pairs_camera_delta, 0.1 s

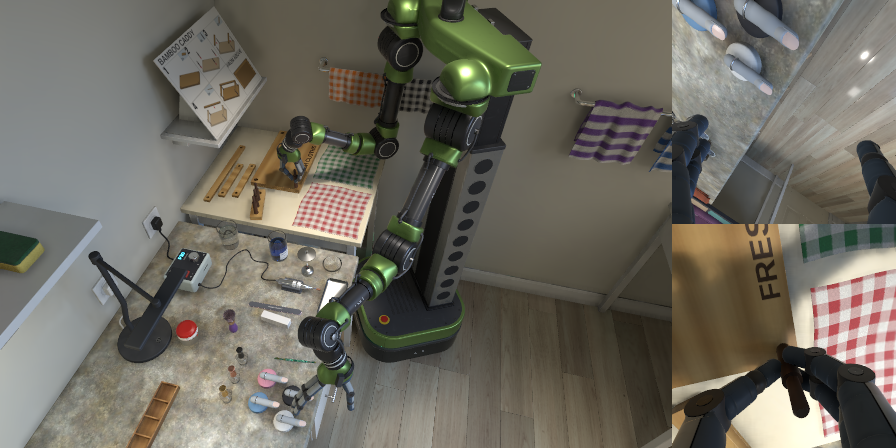R -163 -182 1749, 12 71 69, 94 15 -31, 1, tips 0 -9 144, 12 7 146, -12 11 147. L -30 462 1138, -25 90 36, 93 12 35, 126, tips 0 75 145, 12 -74 147, -12 -74 147. Base. Camera 1219, 0 -68 -73

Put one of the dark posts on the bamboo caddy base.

R: position x=+0 y=+2 z=+2 grip=-1 thumb thumb_x=+0 thumb_y=+23 thumb_z=-13 index index_x=+0 index_y=-20 index_z=-11 middle middle_x=+0 middle_y=-26 middle_z=-14 | L: position x=+0 y=+0 z=+0 | base forward=+0 left=+0 turn_left=+0.0
